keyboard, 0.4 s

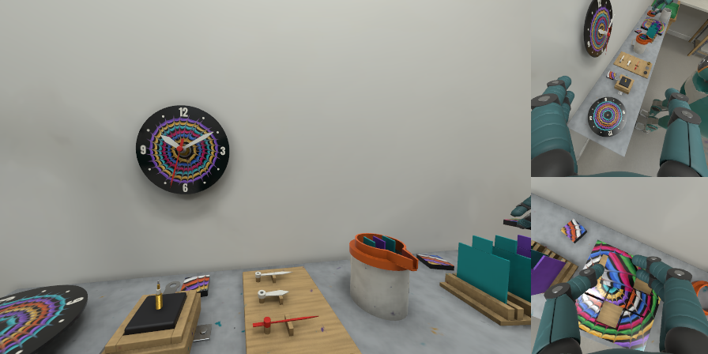R 569 110 379, -24 82 53, 82 -12 56, 42, tips 0 -30 145, 12 25 146, -12 31 146. L -359 -114 173, 72 58 38, 52 -8 -85, 126, tips 0 75 145, 12 -74 147, -12 -74 147. Base. Camera 236, 0 5 100, 100 0 0

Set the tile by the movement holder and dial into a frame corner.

R> d63 f48 w19 e5 x14
